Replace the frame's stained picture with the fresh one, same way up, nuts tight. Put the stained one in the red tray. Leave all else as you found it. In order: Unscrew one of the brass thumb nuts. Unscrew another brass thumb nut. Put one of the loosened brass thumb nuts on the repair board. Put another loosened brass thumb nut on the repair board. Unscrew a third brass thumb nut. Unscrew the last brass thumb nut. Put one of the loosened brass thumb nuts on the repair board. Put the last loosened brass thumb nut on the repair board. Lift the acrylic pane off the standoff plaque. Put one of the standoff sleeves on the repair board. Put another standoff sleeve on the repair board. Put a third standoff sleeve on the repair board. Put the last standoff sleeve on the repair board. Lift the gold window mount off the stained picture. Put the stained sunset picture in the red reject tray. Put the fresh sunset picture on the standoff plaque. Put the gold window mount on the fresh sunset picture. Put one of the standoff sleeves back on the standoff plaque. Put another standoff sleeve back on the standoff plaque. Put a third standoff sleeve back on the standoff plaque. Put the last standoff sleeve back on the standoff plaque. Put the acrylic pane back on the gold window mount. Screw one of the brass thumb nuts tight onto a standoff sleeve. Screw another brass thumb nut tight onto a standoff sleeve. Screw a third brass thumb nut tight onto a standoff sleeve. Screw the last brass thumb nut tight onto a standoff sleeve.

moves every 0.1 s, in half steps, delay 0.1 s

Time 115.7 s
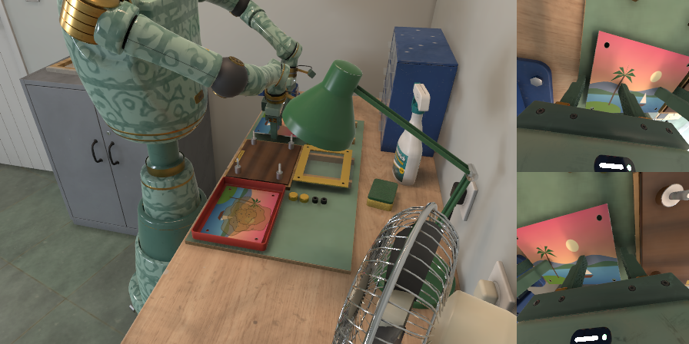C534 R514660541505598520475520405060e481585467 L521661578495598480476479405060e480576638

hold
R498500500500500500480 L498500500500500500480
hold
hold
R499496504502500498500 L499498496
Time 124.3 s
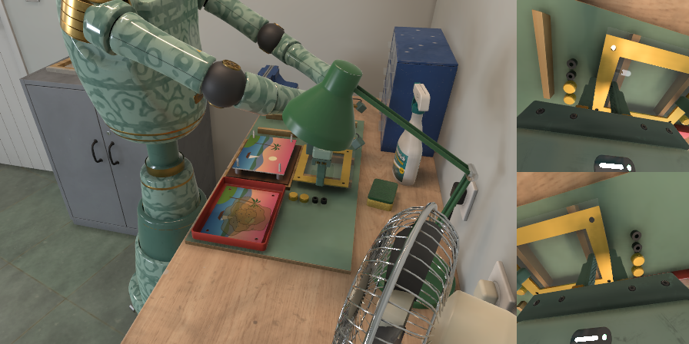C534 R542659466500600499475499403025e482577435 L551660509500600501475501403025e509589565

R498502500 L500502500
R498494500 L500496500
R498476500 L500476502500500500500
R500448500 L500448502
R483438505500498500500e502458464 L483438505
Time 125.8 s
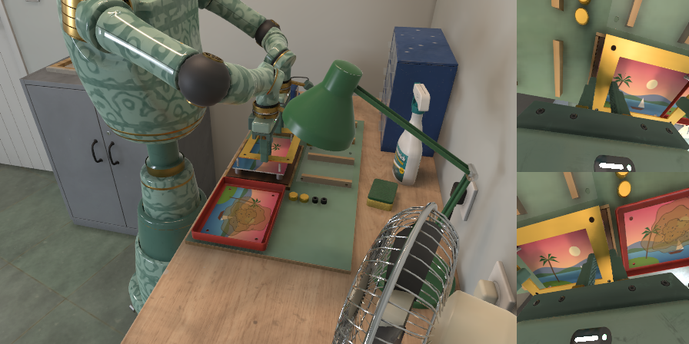C534 R503646476500600498475498403025e476567414 L512648519501600501476501403025e506592590

R481510505 L481510505
R496510501 L494508501
R500504500 L498504500
hold
hold
hold
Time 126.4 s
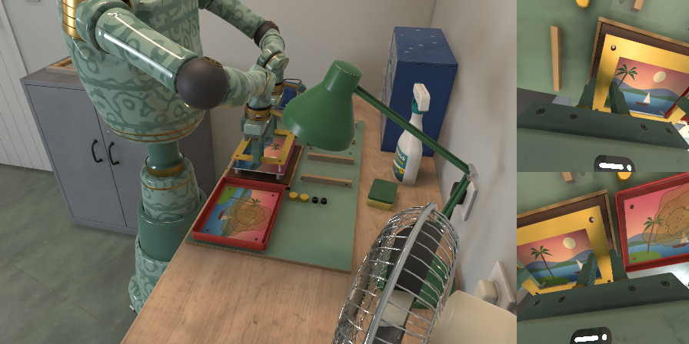C534 R499648477500600499475499403025e475568414 L508649520500600501476501403025e505593591

hold
L500500500
R500502502 L500502502
R500504502 L500504502
R500506500 L500506500
R500508500 L500508500
R500508500500500500500 L500508500
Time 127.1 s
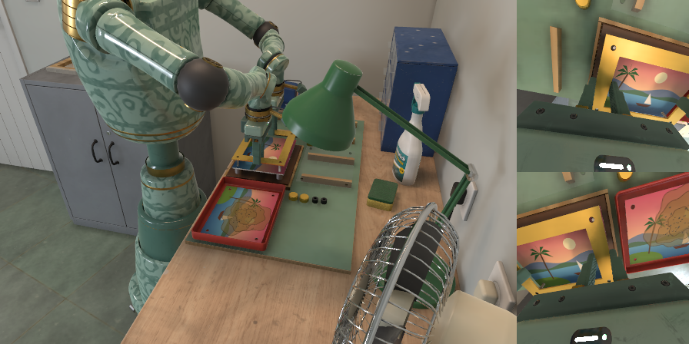C534 R499649477500600499475499403025e475569414 L509650520500600501475501403025e504594591

R500506500
L500502500
hold
hold
R500508500 L498508502
R500516500 L498516502
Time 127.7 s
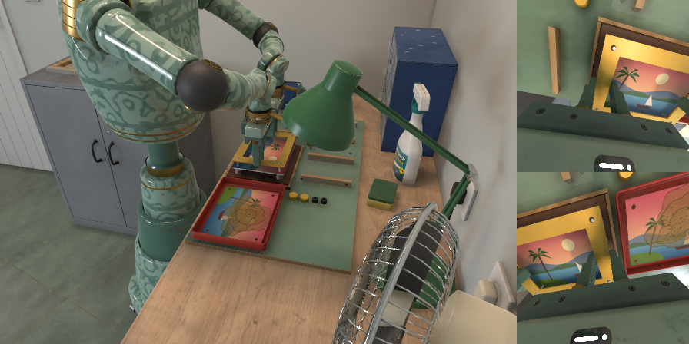C534 R499650477500600499475499403025e475570414 L509651520500600501475501403025e504594591

R500520500 L500520500
R500518500 L500520500
R500514500 L500514500
R500510500500500500510 L498510500500500500510
R500506500500500500508 L498504500500500500508
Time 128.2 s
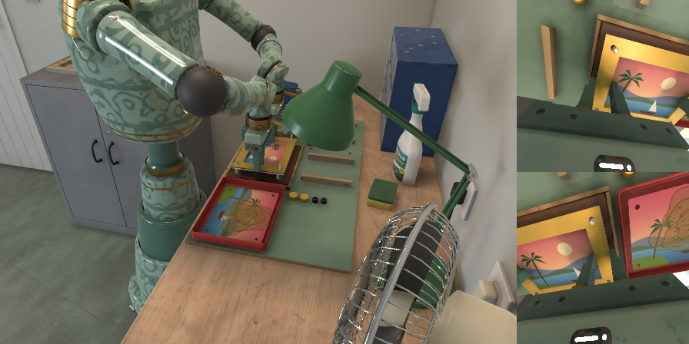C534 R499655477500600499475499403026e474573415 L509656520500600501475501403025e502596591

hold
hold
hold
hold
R498490500 L500492500
R498476500 L500478500
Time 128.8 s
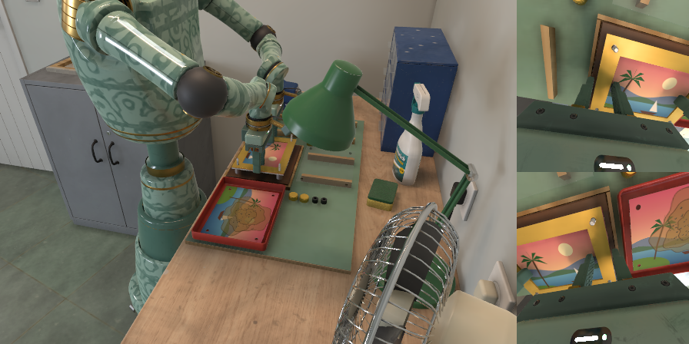C534 R499655477500600499475499403033e474573415 L508656520500600501475501403033e502596591

R500460500 L500462502
R502454498 L504454503
R521462485 L526460502
R544476469500500500495 L554474505500500500495
R566488454 L580488507e509488497
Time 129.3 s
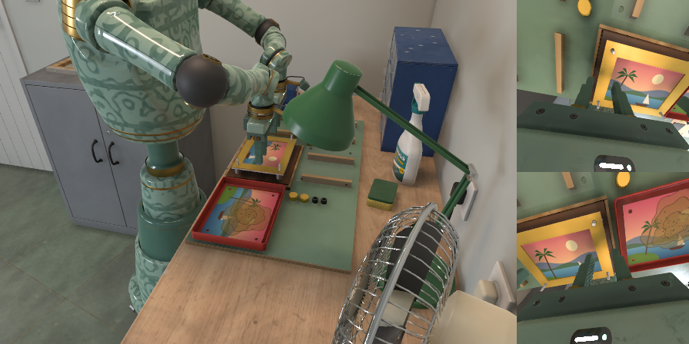C534 R504645474500600499475499403028e475566412 L514646520500600501475501403028e506590592

R578496446 L594496510
R582500445 L598498510
R583500443500500498500 L602498509
R583500443502500498500 L602500509
R580504444 L598504510498500500500
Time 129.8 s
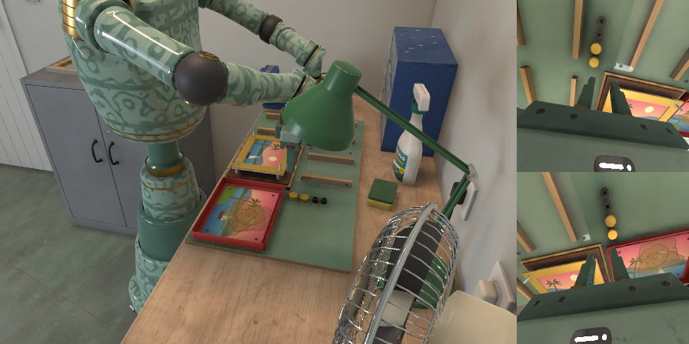C534 R526645459499600500475500403028e475566413 L541646523499600501475501403028e509587587

R566528454 L580528507
R550550466 L558554506498500498500
R525556482 L530558503
R507548495 L510548502
R498528502 L500528500
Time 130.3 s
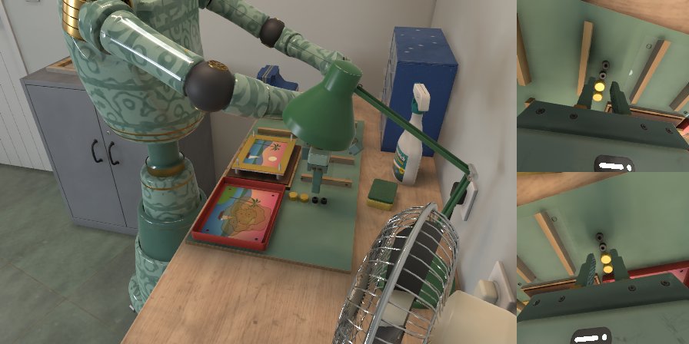C534 R537655451499600500475500403028e477572419 L554656524499600500475500403028e510589580

hold
R500500500500500498500
R500500500
L498500500
hold
hold
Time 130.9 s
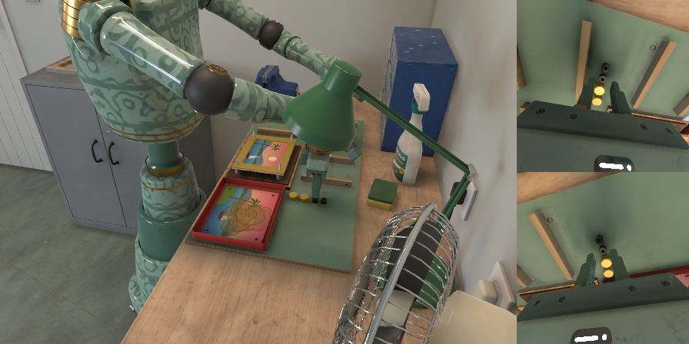C534 R537657451500600500475500403028e477574420 L554659524500600500475500403028e509590579

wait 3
R500508500 L498508500
R500520502 L498520502
R498526502 L498526500
R498526502 L500526500
R500520500 L500520500
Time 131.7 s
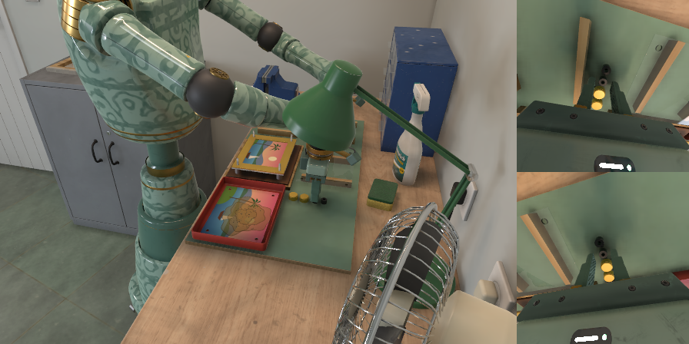C534 R537662451500600500475500403028e477577423 L553664524500600500475500403028e508592578

R500512500 L500512500
R498506500
L498502500
hold
hold
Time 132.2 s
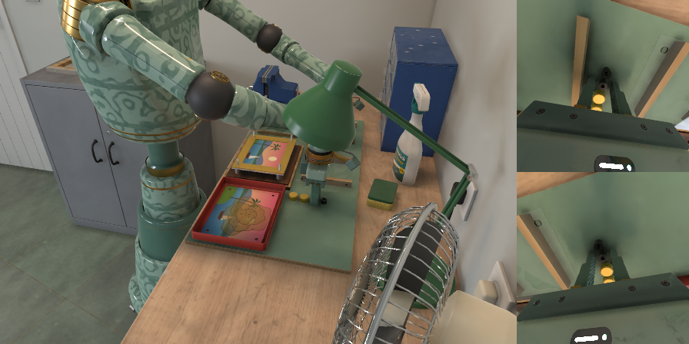C534 R536664451500600500475500403028e477578423 L553666524500600500475500403028e507592577

R500498500500500500481 L500498500500500500481
hold
hold
hold
R500498502 L498498500
R500490502 L498490502
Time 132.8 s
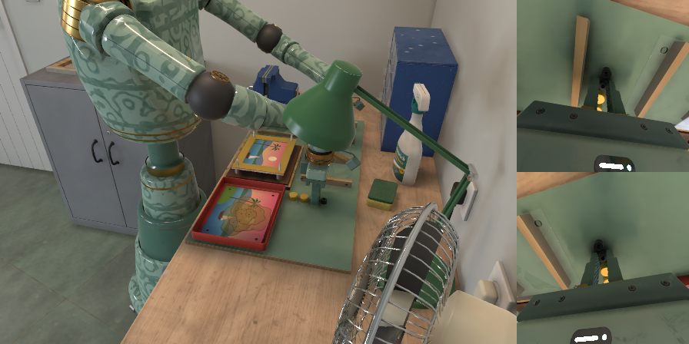C534 R537664451500600500475500403015e477578423 L553665524500600500475500403015e507592577

R498476500 L500478502
R498452500 L500466500
R494432501 L498456500
R473424514 L496444499
R448432530e491452458 L490438498
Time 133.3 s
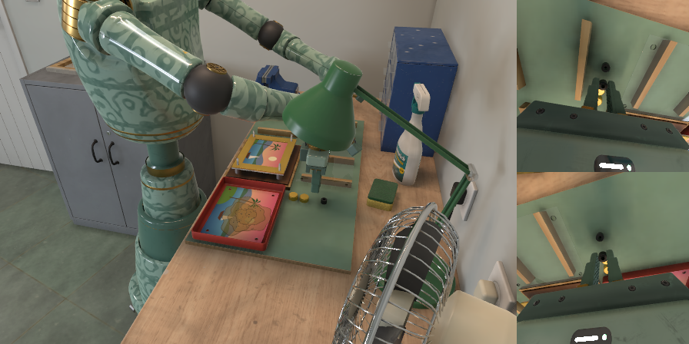C534 R536652451500600500475500403015e476573419 L553657524500600500475500403015e508590579

R426458542 L473444493
R411486550 L455458488
R404500553500500502500 L442478484
R402502553 L434492481
R402502555 L430500480
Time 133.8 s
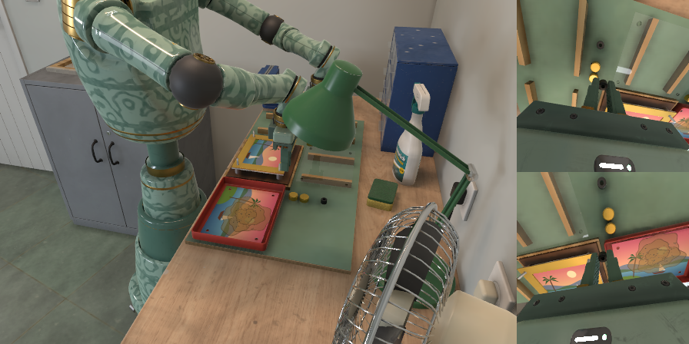C534 R515645464501600500475500403015e473566410 L543646521500600500475500403015e510588585

R404502555 L430502480
R404502553500500502500 L434502481
R408500552 L440502484
R424500544 L454500486
R444502533 L469502491
